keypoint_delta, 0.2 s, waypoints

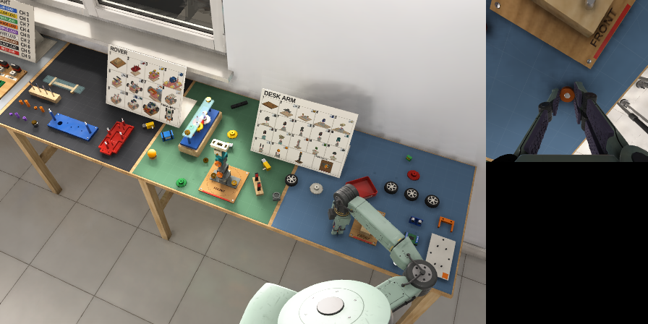R 325 1648 828, 0 100 0, 9 0 -100, 24. Base. Camera 1669, -3 82 57, 100 3 0

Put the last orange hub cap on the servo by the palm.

R500472500501500490499500510 B500500500
